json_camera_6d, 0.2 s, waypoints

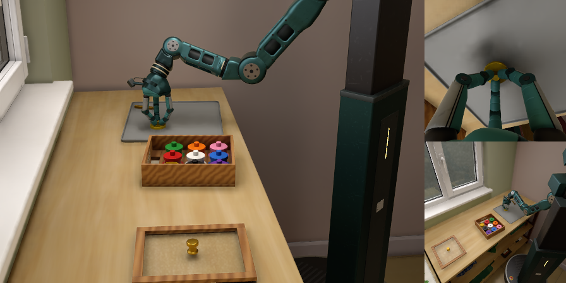R -180 -69 1993, 0 93 37, 77 -24 59, 8, tips 0 -11 152, 12 7 152, -10 6 151. Base. Camera 710, 0 -93 -37
{"arm": {"position": [-0.180, -0.069, 1.993], "rotation": [-0.637, -0.286, 0.716, 0.771, -0.239, 0.591], "gripper": 0.008, "thumb": [0.000, -0.011, 0.152], "index": [0.012, 0.007, 0.152], "middle": [-0.010, 0.006, 0.151]}, "base": [0.000, 0.000, 0.000]}

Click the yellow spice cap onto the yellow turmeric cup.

{"arm": {"position": [-0.181, -0.089, 1.982], "rotation": [-0.640, -0.286, 0.713, 0.768, -0.239, 0.594], "gripper": 0.011, "thumb": [0.000, 0.009, 0.139], "index": [-0.014, -0.008, 0.133], "middle": [0.014, -0.008, 0.133]}, "base": [0.000, 0.000, 0.000]}
